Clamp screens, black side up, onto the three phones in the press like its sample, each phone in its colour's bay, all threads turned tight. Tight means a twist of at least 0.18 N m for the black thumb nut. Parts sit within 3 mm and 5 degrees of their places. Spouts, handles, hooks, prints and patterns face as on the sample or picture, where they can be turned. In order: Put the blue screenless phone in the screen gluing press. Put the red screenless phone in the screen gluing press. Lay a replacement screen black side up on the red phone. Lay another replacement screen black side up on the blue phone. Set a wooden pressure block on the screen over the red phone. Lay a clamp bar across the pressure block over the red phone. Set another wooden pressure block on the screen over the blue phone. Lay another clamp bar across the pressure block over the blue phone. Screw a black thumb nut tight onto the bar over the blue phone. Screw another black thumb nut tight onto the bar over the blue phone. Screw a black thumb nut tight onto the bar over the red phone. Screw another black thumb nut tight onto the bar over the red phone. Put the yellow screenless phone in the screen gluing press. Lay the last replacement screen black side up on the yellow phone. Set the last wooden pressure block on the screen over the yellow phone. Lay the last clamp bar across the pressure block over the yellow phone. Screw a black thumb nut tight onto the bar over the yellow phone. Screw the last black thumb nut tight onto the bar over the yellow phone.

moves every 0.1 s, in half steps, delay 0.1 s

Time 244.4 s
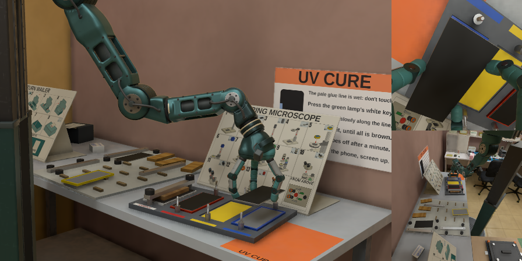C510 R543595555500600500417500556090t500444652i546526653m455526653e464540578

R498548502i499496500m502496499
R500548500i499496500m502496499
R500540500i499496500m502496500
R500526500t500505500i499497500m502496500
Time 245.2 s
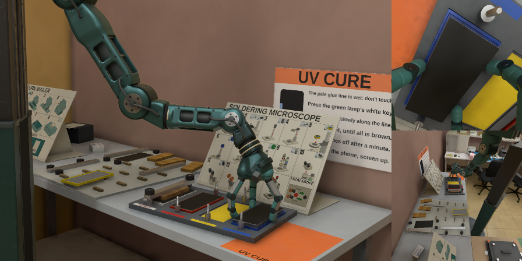C510 R542608555500600501417500557091t500444652i546526653m455526652e464540578

Rt500498500i503502500m498501500
Rt500496500i503502500m497502500
hold
Rt500497500
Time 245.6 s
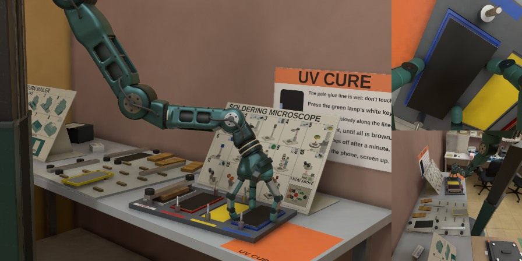C510 R542608555500600501417500556096t500441652i548528653m453527652e464540578

Rt500499500
Rt500501500i501501500m499501500
R506498501t500503500m498501500
R510496503m498501500
R512496501i501501500
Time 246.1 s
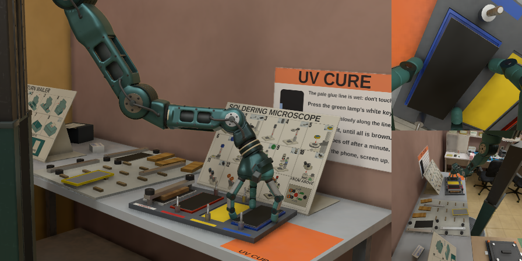C510 R543607555500600501417499557100t500440652i550529653m450529652e464540578

R510498497
R508500495
R506500497
R509498509
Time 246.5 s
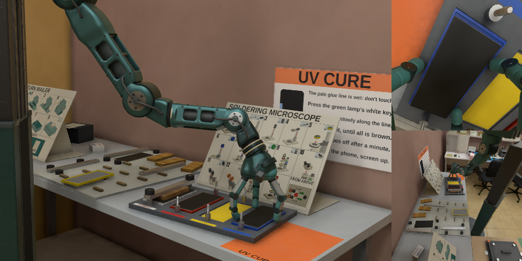C510 R544607555499600501417499556102t500441652i551530653m449529652e467538578

R515498525
R522498536
R524500540
R521500528500502500500
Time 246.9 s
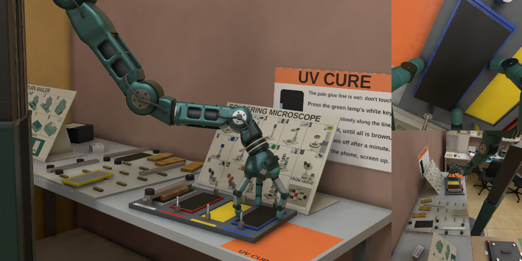C510 R549607561500600501417499557102t500441652i551530653m449529652e470536580

R511502509500504500500
R501502494500506500500
R496500486500506500500
R496500484
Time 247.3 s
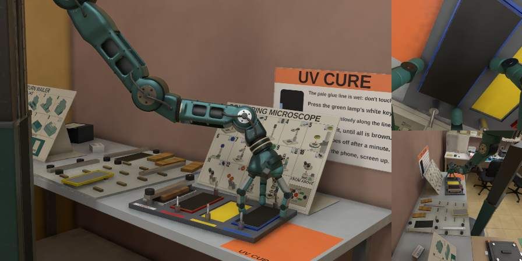C510 R550607562500600501420499560102t500441652i551530653m449529652e472534580

R496500486
hold
Ri498499500
R502496502
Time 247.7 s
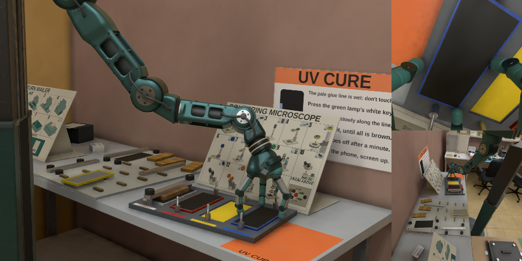C510 R549607560499600501420499560102t500441652i552530653m449530652e472535580

R501492506
R501492506
hold
hold
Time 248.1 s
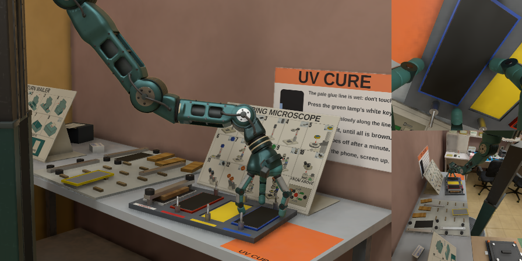C510 R549606561500600501420499560101t500441652i550529653m449529652e471535580

Ri501500500
hold
R500490500
R498478502
R493462507
R482452516500498500500t500501500i499499500m502499500
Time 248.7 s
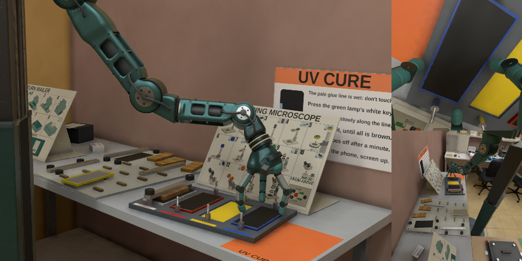C510 R549604561500600501420499560101t500441652i551529653m449529652e470536580

R460450535t500507500i494496500m506496500
R437456551500496500500t500512500i490494500m510494500
R419468565500496500500t500499500i499499500m501499500
R411476570500496500500t500504500i494496500m507496500
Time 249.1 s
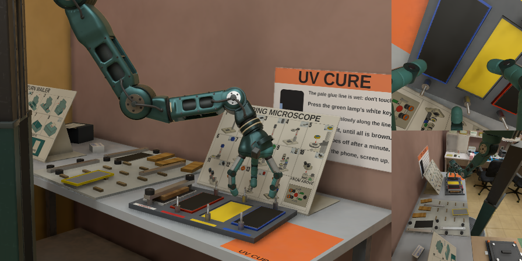C510 R542594567500600501419500559090t500447652i546527653m454527652e461542583

R405484571500496502500t500503500i497498500m503498500
R405490569t500504500
R405496567500496502500i499499500
R405498567500496502500t500504499i494497499m506496499
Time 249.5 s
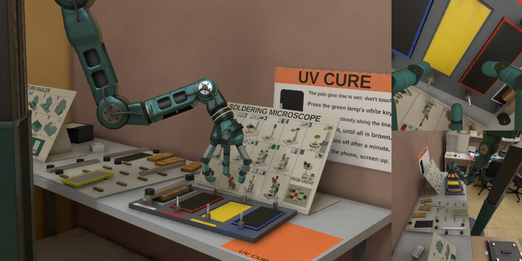C510 R523590582501600500417501556080t500451652i542524653m459524652e444549588

R403500567500496502500t500501500i499499500m501499500
R403500569502494502500t500505499i495497499m505497499
R410502574502494502500t500500501i502501500m498501500
R416504580500494502500
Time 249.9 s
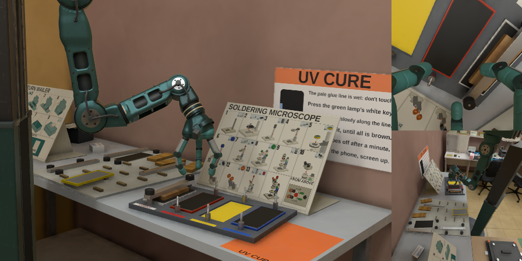C510 R503590596501600500415501553074t500453652i539522652m462522652e427552589

R433504590500494502500m497502501
R451506602500494502500
R476506611502494502500
R497506617502492502500
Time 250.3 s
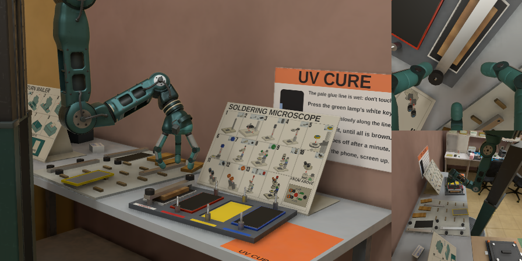C510 R488590614501600500413501550077t500453653i540523652m460523653e420553588

R513506619
R521508616500494500500
R527508614500494500500
R527508614
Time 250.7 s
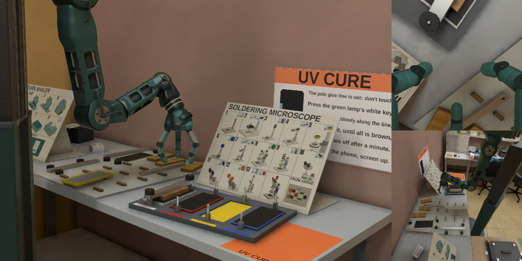C510 R490592638500600500411500546077t500453653i540523652m459523653e430551599

R527508614502496500500
R525510614502496500500
R522512610502496500500
R520514606502496500500
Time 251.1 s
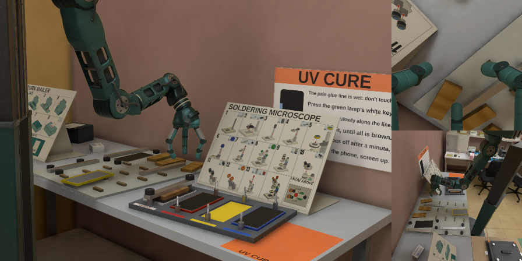C510 R495594661500600500410500543077t500453653i540523652m459523653e440545616

R516514593
R511514577502498500500
R508514553
R504512536
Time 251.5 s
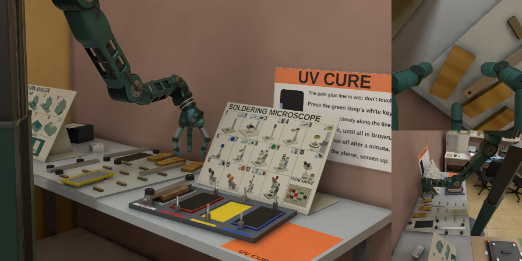C510 R499597683500600500409500541077t500453653i540523652m459523653e448532635

R502508518500498500500
hold
hold
hold
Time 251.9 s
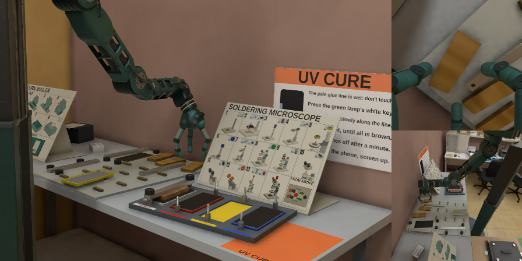C510 R499598686500600500408500540077t500453653i540523652m459523653e449530637

R500506498
R498514498
R498526498
R498534498
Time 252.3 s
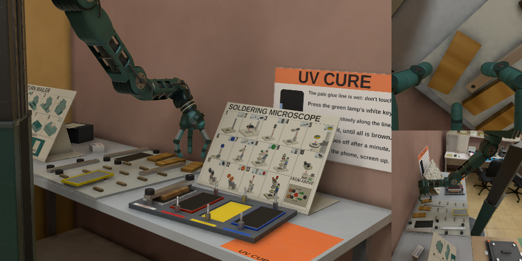C510 R499600686500600500409500540077t500453653i540523652m459523653e449530637

R500540498
R500538500
R500530500
R500520500
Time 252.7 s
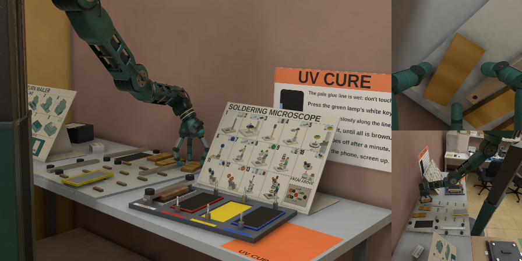C510 R499608686500600500409500540077t500453653i540523652m459523653e451527640

hold
R500502500
hold
Rt500503500i498499501m503499500
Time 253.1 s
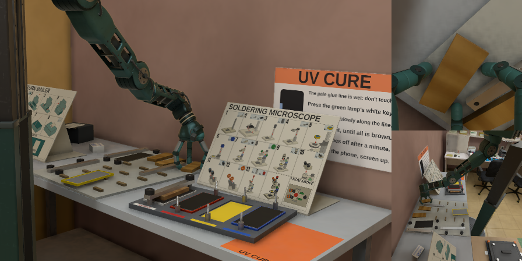C510 R499610686500600500408500540077t500453653i540523652m460523653e451526640

Rt500509500i493496501m507496500
Rt500513500i490494500m511494500
Rt500513500i489494500m511494500
Rt500499499i489493499m500500499
Ri488493499
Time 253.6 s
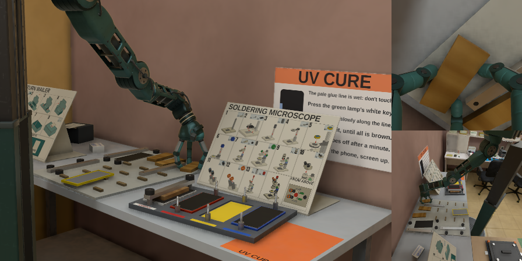C510 R498610686500600500409500540062t500461654i535520653m466519653e451526641

Ri488493499m498501499
Rt500505499i498499499m503498500
Rt500510498i498499498m508495499
Rt500514497i495497497m512493497
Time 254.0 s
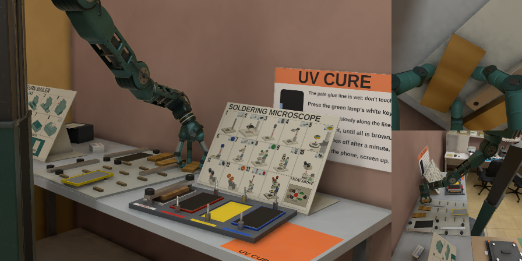C510 R498610686500600500409500540060t500458653i528516653m465520652e451526641

Rt500514497i493495497m511493497
Rt500512497i493495497m509494497
Rt500512498i494495498m507494498
Ri495495498m507494498
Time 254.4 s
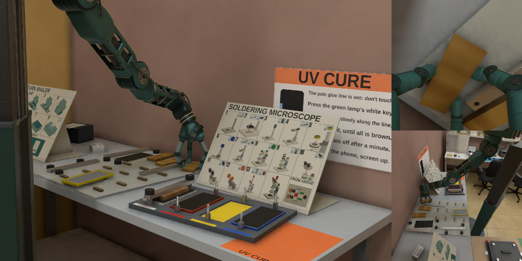C510 R499610686500600500408500540056t500459652i527516652m469518652e451526640

Ri495494498m506494498
Ri496494498m506494498
R500490500i496494498m505494498
R500478500i496493498m505493498
R499460492i497493498m505493498
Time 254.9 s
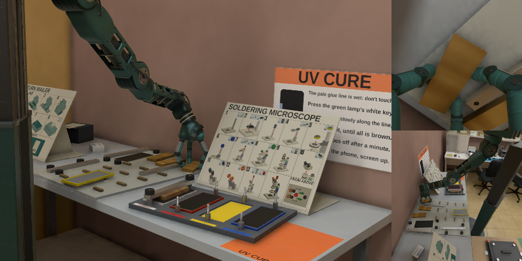C510 R499609686500600500409500540055t500459653i527516651m470517652e451527640

R496448480500502500500i497493498m504493498
R487442453500504500500i497493498m504493498
R478446426500504500500i498492499m504493498
R469456399500506502500t500513497i498492499m503493499
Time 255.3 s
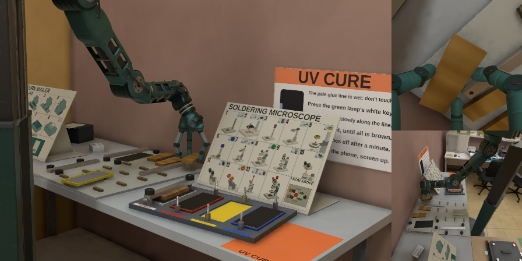C510 R497598679500600500409500542055t500459653i527516651m470517651e445538628

R463466385500506502500i498492499m503493499
R460476378500506500500i498492499m503492499
R458482376498506500500i498492498m503492498
R456488374498506500500i498492498m503492498
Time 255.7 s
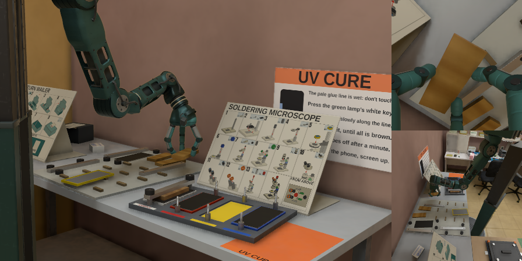C510 R490592659500600502411500545055t500459653i527516652m470517652e437547613

R458492374498506500500i498492498m503492498
R468498373498508500500i498492499m503492499
R480500371498508500500i498492499m503492499
R500502373498508500500i498492499m503492499
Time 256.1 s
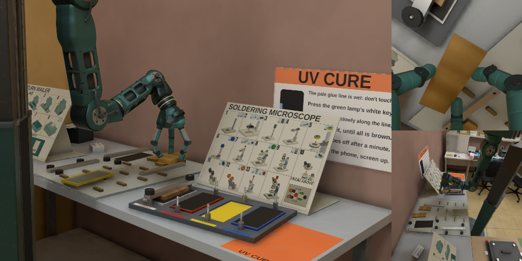C510 R482590633500600501413500549055t500459653i527516651m470517651e425552594

R522502375498510500500i498492498m503492498
R547504382498510500500i498492498m503492498
R564506390498508500500i498492498m503492498
R572508404498508500500i498492498m502492498
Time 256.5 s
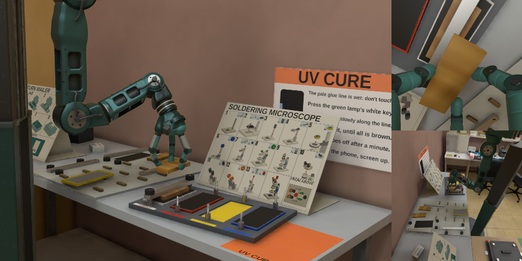C510 R486590607500600501416499555055t500459653i527516652m470517652e416553585

R569510414i498492498m502492498
R557510429500504498500i498492499m502492499
R546508443500504498500i498493499m502492499
R532508460i498493499m502492499
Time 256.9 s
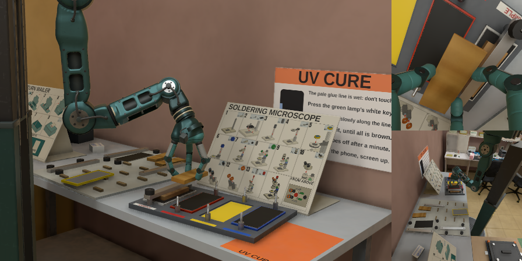C510 R498592589499600501419499558055t500459653i527516651m470517651e422553588

R521506474i498492498m503492498
R511504489i498492498m503492498
Ri498492498m503492498
R500500500i498492499m502492499
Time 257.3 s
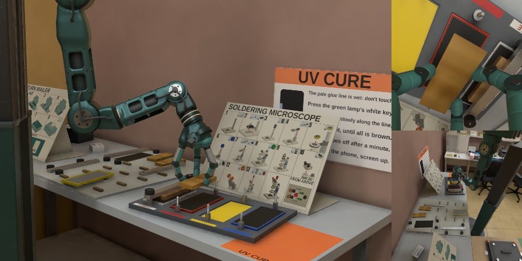C510 R503594583500600501420499559055t500459653i527516651m470517651e426553588

Ri498492499m502492499
R500500500i498492499m502492499
R500506500i498492499m502492499
R498516502498500498500i498492498m502492498
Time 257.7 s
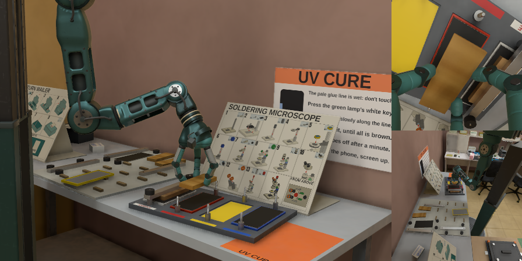C510 R503594583500600501419499559055t500459653i527516652m470517652e426553588

R498528502i498492498m502492498
R498538502i498492498m502492498
R500542500i498492499m502492499
R500542500i498492499m502492499
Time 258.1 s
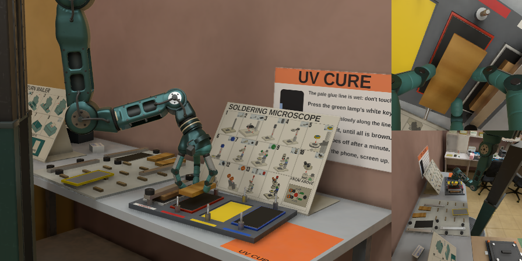C510 R503601583501600500419501559055t500459653i527516652m470517651e424553588

R500534500i498492499m502492499
R500522500t500510498i498495499m502495499
R500510500t500503500i499498500m501498500
Rt500499500i501500500m499500500
